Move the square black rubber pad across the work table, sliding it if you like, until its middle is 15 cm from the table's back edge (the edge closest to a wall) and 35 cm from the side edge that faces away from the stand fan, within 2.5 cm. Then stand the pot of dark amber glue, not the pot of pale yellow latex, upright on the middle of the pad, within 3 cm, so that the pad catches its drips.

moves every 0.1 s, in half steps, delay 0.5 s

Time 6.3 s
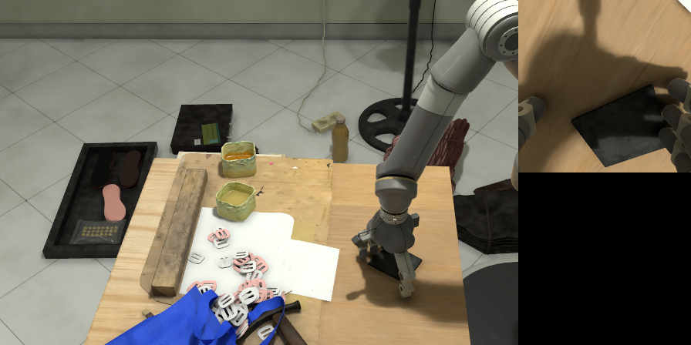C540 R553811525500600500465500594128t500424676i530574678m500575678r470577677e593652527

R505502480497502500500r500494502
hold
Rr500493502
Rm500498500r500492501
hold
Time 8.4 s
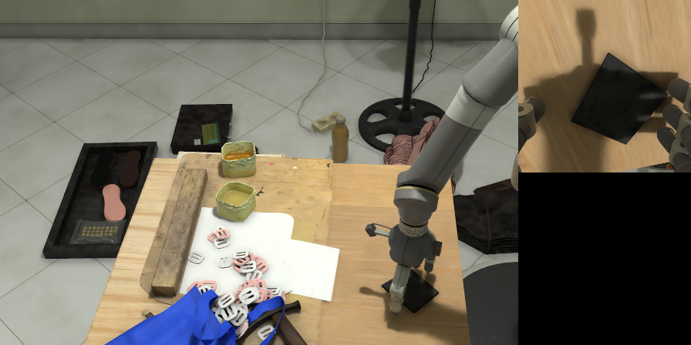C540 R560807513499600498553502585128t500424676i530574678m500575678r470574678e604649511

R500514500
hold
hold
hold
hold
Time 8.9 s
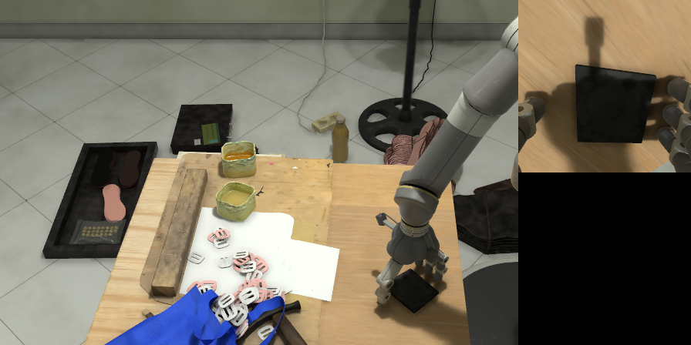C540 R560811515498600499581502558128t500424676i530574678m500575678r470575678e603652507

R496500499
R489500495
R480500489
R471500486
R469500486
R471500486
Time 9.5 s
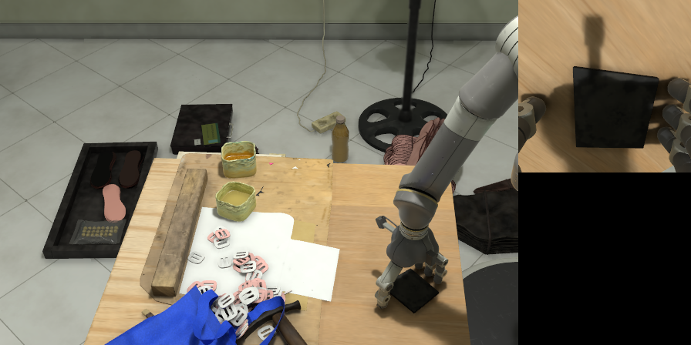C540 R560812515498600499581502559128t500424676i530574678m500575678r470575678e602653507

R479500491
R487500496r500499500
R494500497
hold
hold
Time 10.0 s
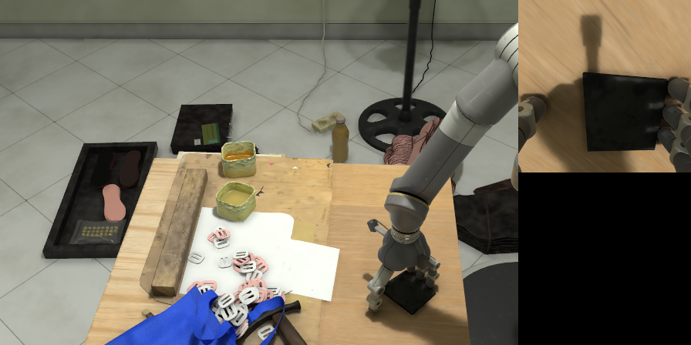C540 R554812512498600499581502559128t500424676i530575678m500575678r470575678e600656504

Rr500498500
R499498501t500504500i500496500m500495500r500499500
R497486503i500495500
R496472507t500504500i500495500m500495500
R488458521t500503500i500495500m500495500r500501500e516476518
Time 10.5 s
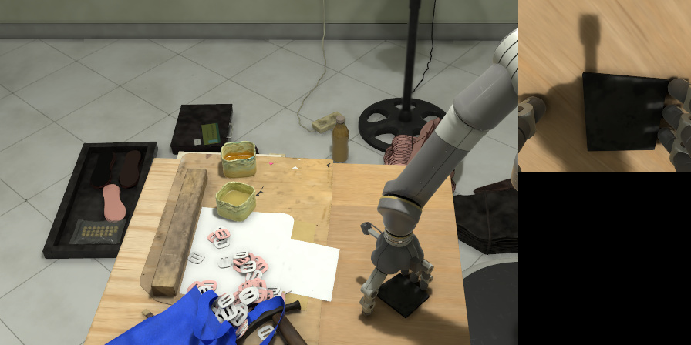C540 R551812511498600499581502559128t500424676i530575678m500575678r470575678e600657503

R474446539e515474528
R460446559503496500500t500502500e508480532
R450450574504490501500t500502500e498486534
R446458582506486503500t500501500i500498500m500498500r500498500
R445464586507484504500t500506501i500495501m500495501r500494501
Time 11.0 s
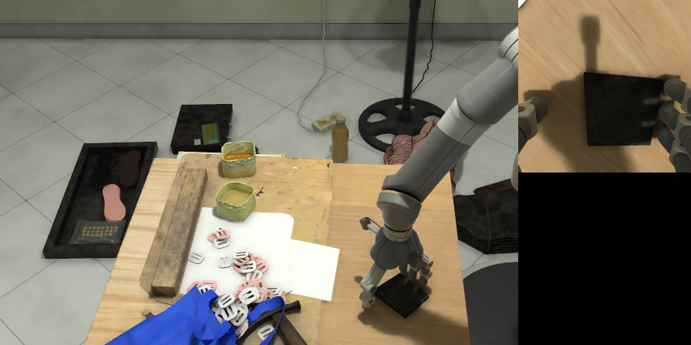C540 R551808512498600499581502559120t500427676i530570678m500570678r470574678e602655504

R445470586506480506500t500501500i500500501m500500501r500495500
R444472585507478507500t500501500i500501500m500501500r500495500
R444474587509478508500t500497500r500501500
R445478586509476508500t500503501i500498500m500498500r500499501
R444480587507474510500t500500499i500501500m500501500r500498500
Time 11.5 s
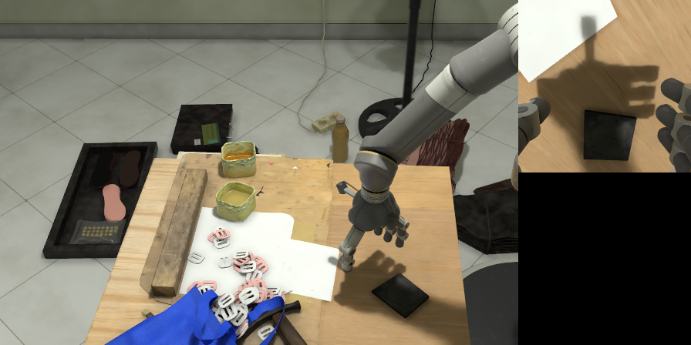C540 R536793533496600503575501567112t500430676i530566678m500566678r470573678e602650514

R442482589507474510500t500501500
R442486589507474510500
R442490589506474511500t500499500
R442492589506474514500
R444492590506474514500
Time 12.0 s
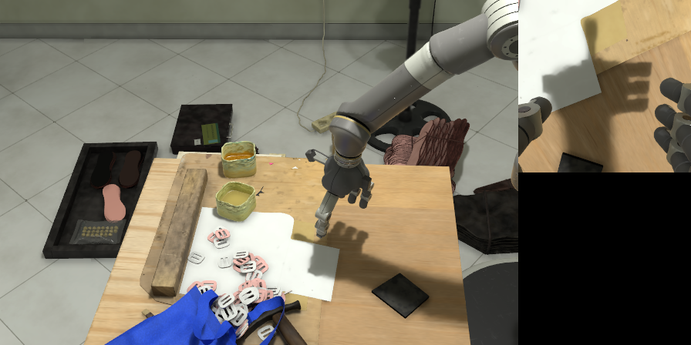C540 R522787555488599507559501581111t500431677i530566678m500566678r470570679e597650523

R444496590504474513500
R442498589503474511500
R442500589503474511500
R441500590502476513500
R442500592502478513500e486538592
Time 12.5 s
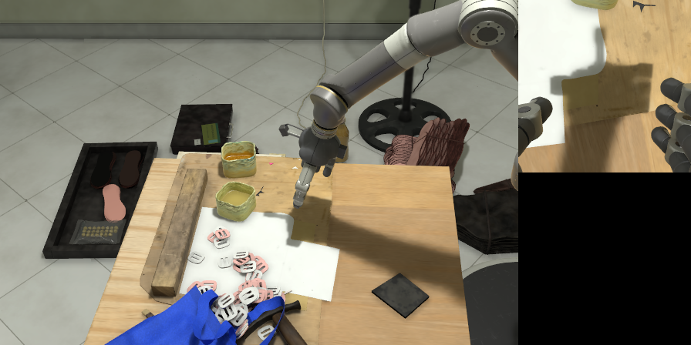C540 R506784580477597509536501593113t500431676i530567678m500567678r470567678e590653539

R444500590500480511500
R442500589500482511500
R442502586500484511500
R446500579500488508500
R455500567500492506500
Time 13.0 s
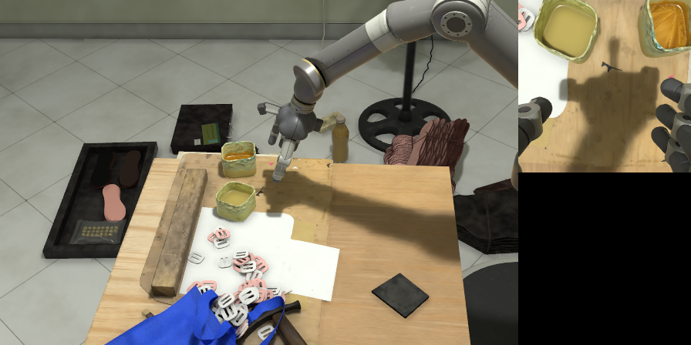C540 R488783608465594504510500600113t500431676i530567678m500567678r470567678e583663565

R466500547
R479500530
R489498514
hold
hold
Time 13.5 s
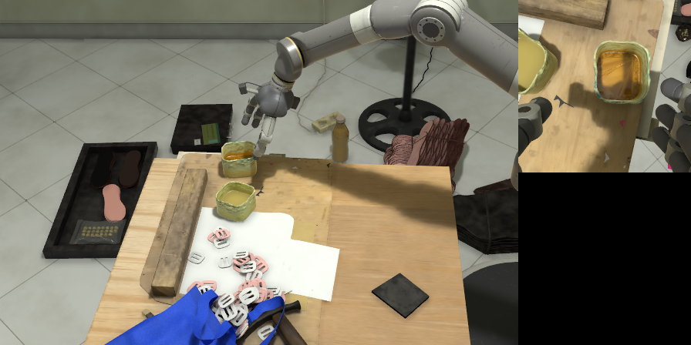C540 R473783631459591498496500600113t500431676i530567678m500567678r470567678e578680583

hold
hold
hold
R496514496499502499500t500505500i500496500m500496500r500496500
R489532495499502496500
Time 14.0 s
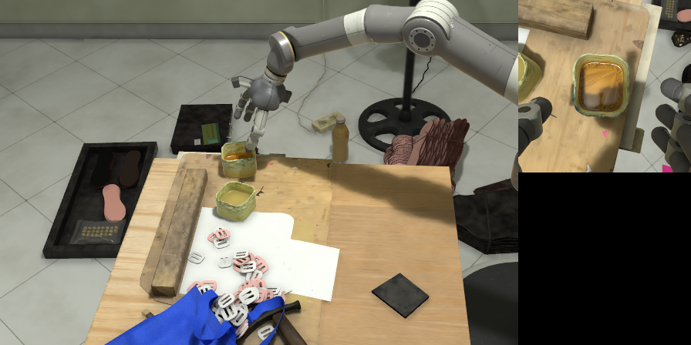C540 R470783635458591498496500600113t500431676i530567678m500567678r470567678e576684586

R480556492500504494500m500496500r500495500
R473570491501504496500i500496500m500496500r500495500
R472568492t500502500i500496500m500495500r500495500
R476558499i500496500r500495500
R483540500t500503500i500496500m500495500r500495500
R490526499t500503500i500496500m500495500r500495500
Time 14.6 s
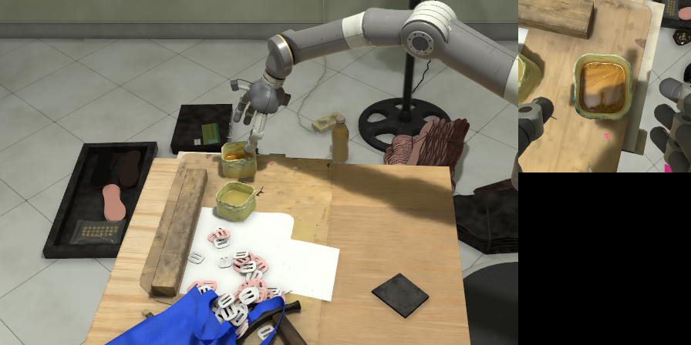C540 R469787635459591498497500600108t500433676i530564678m500565678r470565678e575688586

R494510500t500504500i500496500m500495500r500495500
Rt500504500i500496500m500495500r500495500
Rt500504500i500495500m500495500r500495500
Rt500504500i500495500m500495500r500495500
Rt500504500i500495500m500495500r500495500
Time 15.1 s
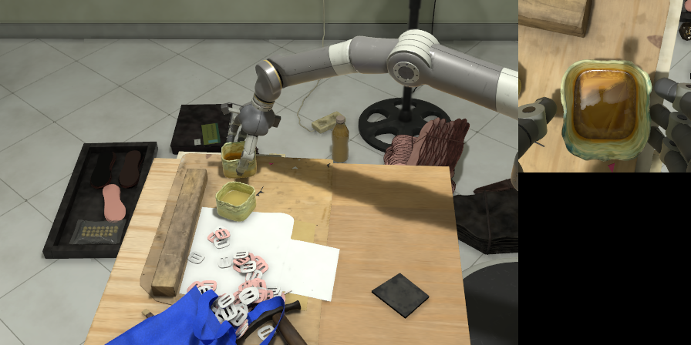C540 R462804633461592499498500600098t500437676i530559678m500558678r470557678e568705586

Rt500504500i500495500m500495500r500495500
Rt500504500i500495500m500495500r500495500
Rt500504500i500495500m500495500r500495500
Rt500499500i500495500m500500499r500499500
Ri500495500m500501500
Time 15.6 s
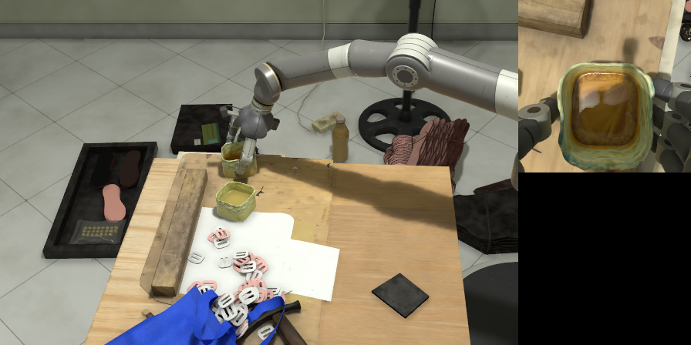C540 R462805633461592499499500600088t500441676i530553678m500552678r470551678e568706586

Rt500500499i500500499m500499500
Rt500506500i500499500m500497500r500497500
R500494500t500511499i500497499m500494499r500495499
R500486500t500514499i500494499m500493499r500493499
R500474500
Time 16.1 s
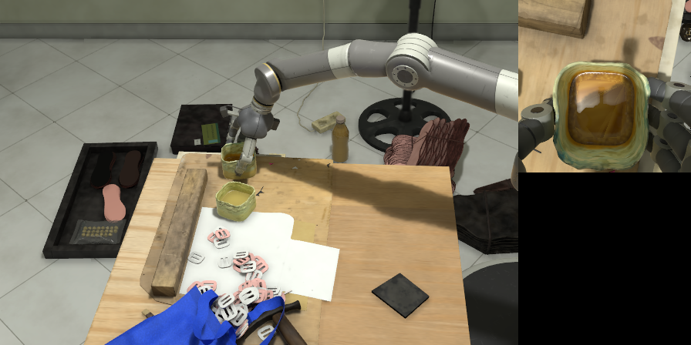C540 R462805633461592499499500600083t500442676i530546678m500549678r470546678e568706586

R501468499t500513499i500493499m500493499r500492499
R501472499
R500480500
Rm500493500
hold
hold
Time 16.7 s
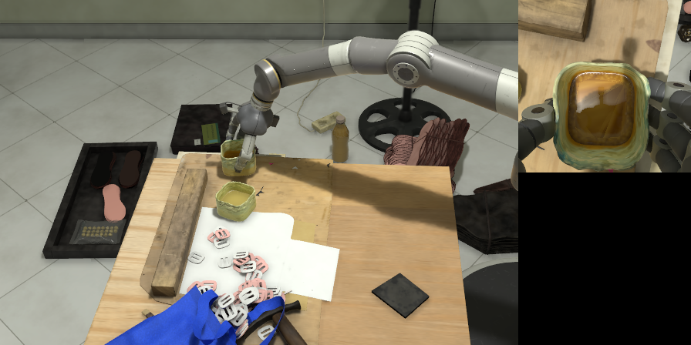C540 R462801633461592500499500600079t500445676i530546678m500547678r470546678e568704586

R508498494
R520496485
R532496473
R545496462
R558494448
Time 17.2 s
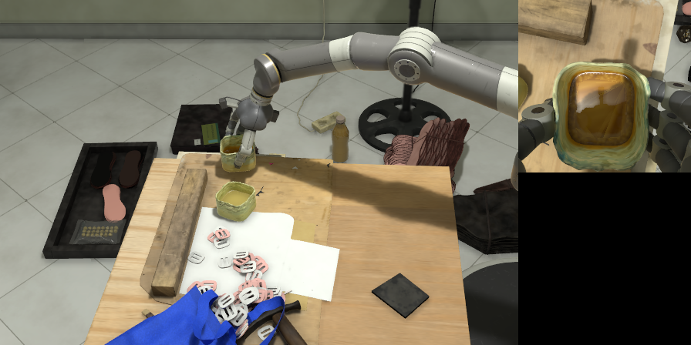C540 R462798633461592499499500600079t500445676i530545678m500547678r470545678e569702585

R570494439
R575494434
R578496431
R578498428
R575498425
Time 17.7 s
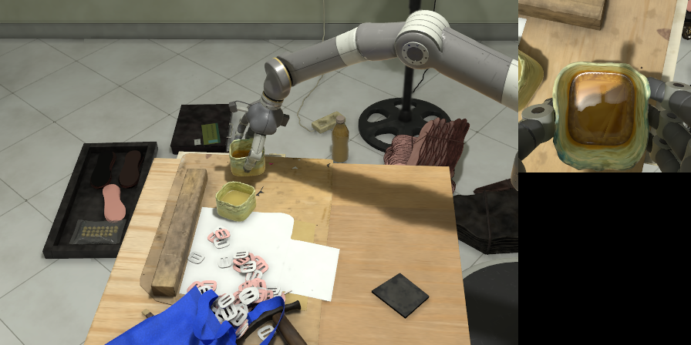C540 R470797626460592500499500600079t500445676i530545678m500547678r470545678e572690582

R574500424497496497500
R574500424497490497500
R571500424499486499500
R568500424499484499500
R568500421499482499500
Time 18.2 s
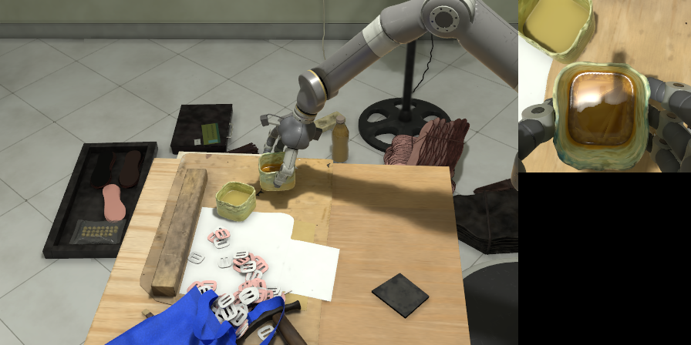C540 R493796605460592500499499600079t500445676i530545678m500547678r470545678e585664574

R568500421499482499500
R565498421499480499500
R562500418499480499500
R561500417499478499500
R561500417499478499500
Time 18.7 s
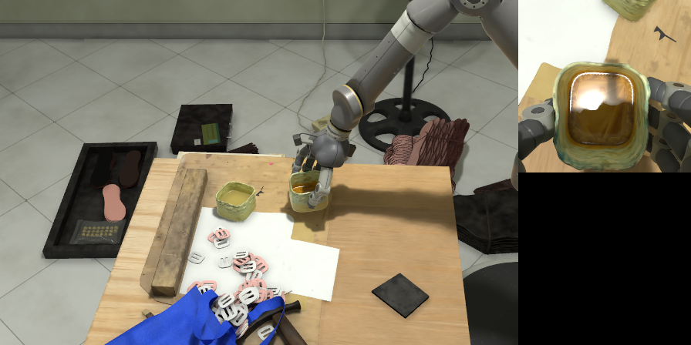C540 R511796586461592495488500599079t500445676i530545678m500547678r470545678e594655573

R559500415499478499500
R556498415499478499500
R556500413499478499500
R554500413499480499500
R552498411499482499500
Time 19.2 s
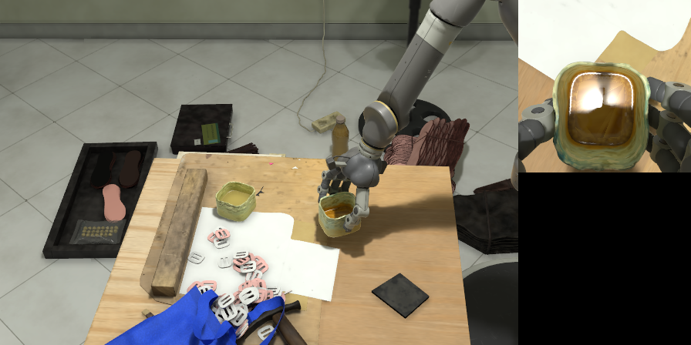C540 R529796563463592488469500595079t500445676i530545678m500547678r470545678e604648573

R551500410500482500500
R547502417500484500500
R541504423497486500500
R534508433497488500500
R527514446499492499500
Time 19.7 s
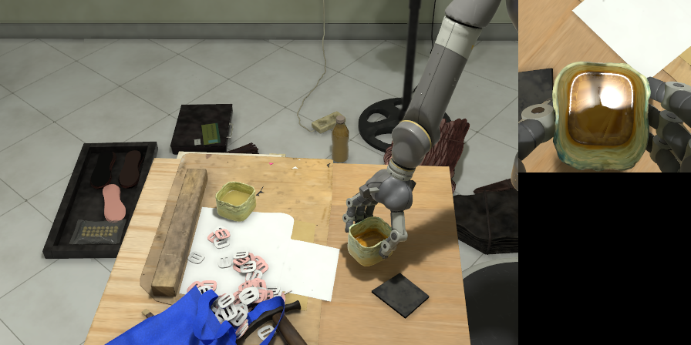C540 R546796536467592480449500586079t500445676i530545678m500547678r470545678e608644570

R522522460
R512524476
R505522489
R501516496
R500508500
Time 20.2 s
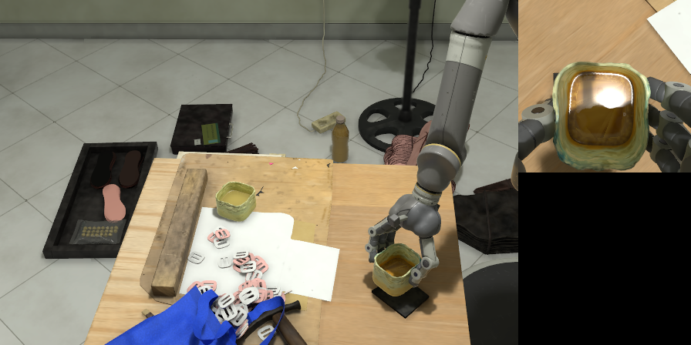C540 R556798517469592476439500579079t500445676i530545678m500547678r470545678e605645566

hold
hold
Rt500507500i500497500m500496500r500496500
Rt500499500i500499500m500499500r500499500
R499498501t500498500i500502500m500502500r500502500
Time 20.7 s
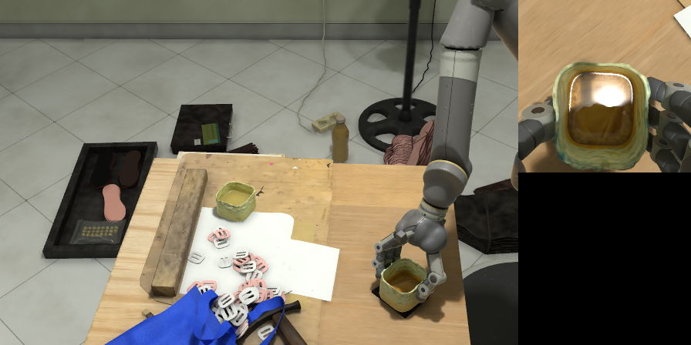C540 R558804512469592476439501579079t500445676i530545678m500547678r470545678e597650566

R499496501t500498500i500503500m500503500r500503500
R500490500t500497500i500504500m500505500r500504500
R501480501t500493500i500511500m500510500r500512500
R504466501t500485500i500519500m500517500r500519500
R507452504t500485500i500520500m500518500r500520500
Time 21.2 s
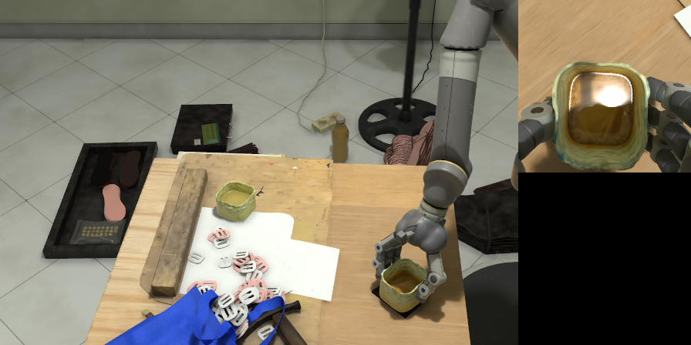C540 R558804512469592476439500579080t500443676i530546678m500547678r470546678e597650566

R507454507t500491500
R504474504
hold
hold
hold
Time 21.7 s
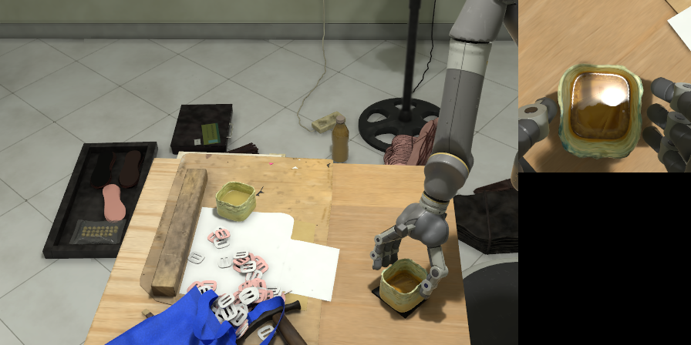C540 R559796513469592476439500579109t500431676i530564678m500564679r470564678e607643562

hold
R500492503503500497500
R499482501506500494500
R500472497506500494500
R500466497506500494500e550476437
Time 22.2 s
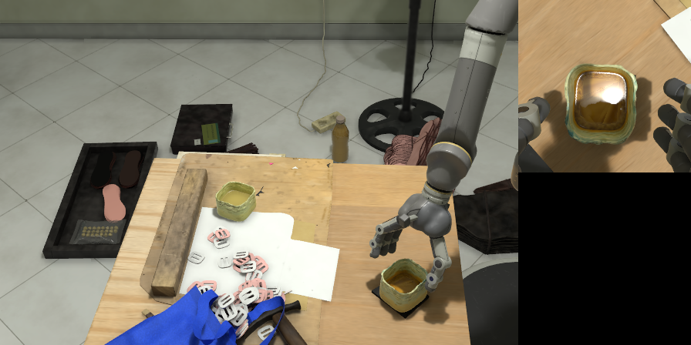C540 R559793513469592476439501579118t500428676i530570678m500570678r470570678e611640560

R499462499503500494500e549480452
R499458501504500493500e552484461
R499450499507500493500e555484472
R500454500508500491500
R499470501505500491500
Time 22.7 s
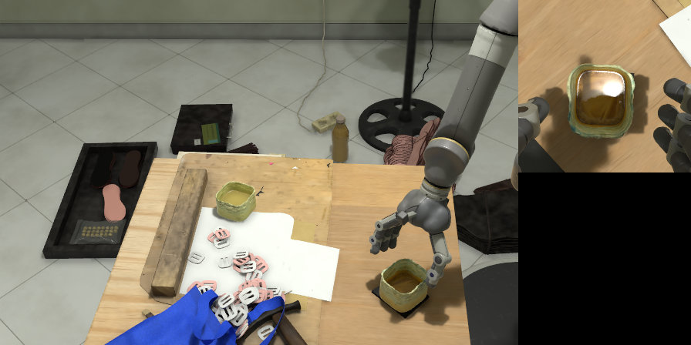C540 R559787513473594479439500579118t500428676i530570678m500570678r470570678e620635547

R497486500504500496500
hold
R501498499501500499500
hold
hold
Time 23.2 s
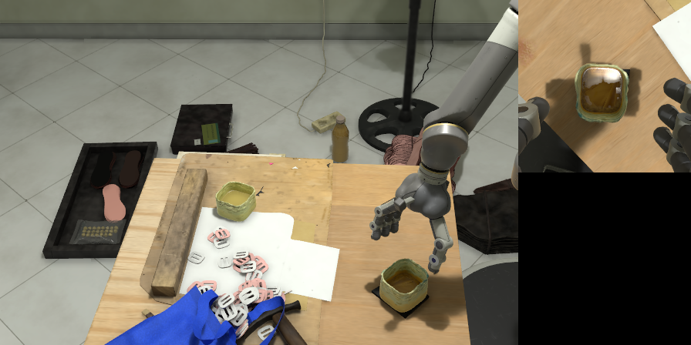C540 R559776513480597483439501579118t500428676i530570678m500570678r470570678e632631541

hold
hold
hold
hold
hold
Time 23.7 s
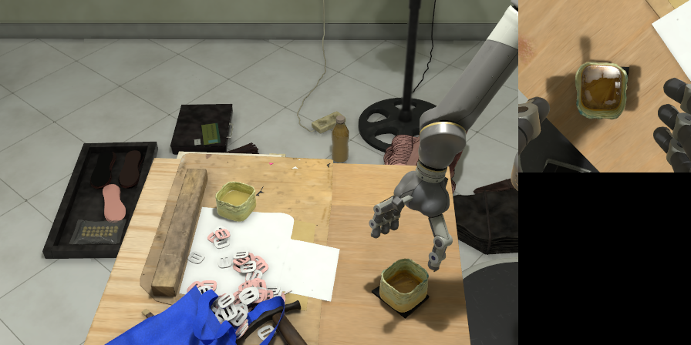C540 R559775513481597485439500579118t500428676i530570678m500570678r470570678e632631541

hold
hold
hold
hold
hold
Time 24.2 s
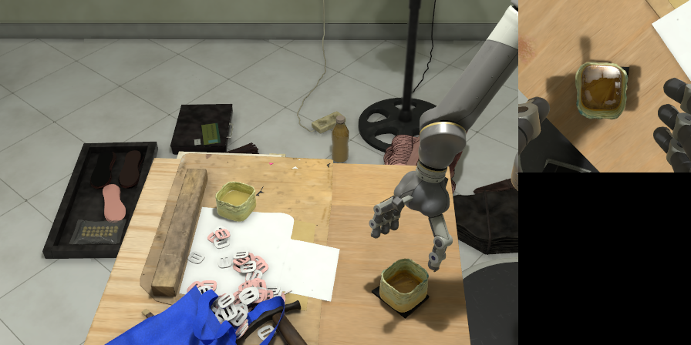C540 R559775513481597485439500579118t500428676i530570678m500570678r470570678e632631541

hold
hold
hold
hold
hold
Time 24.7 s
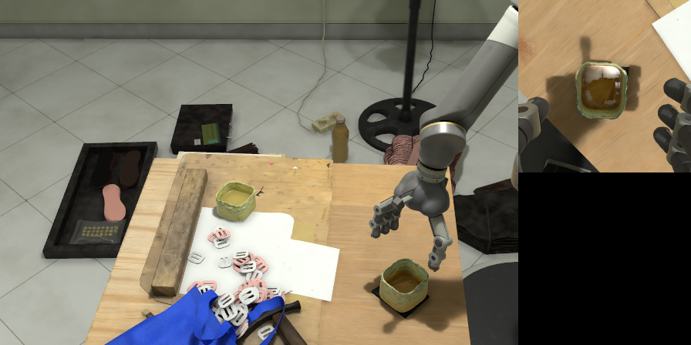C540 R559775513481597485439500579118t500428676i530570678m500570678r470570678e632631541

done
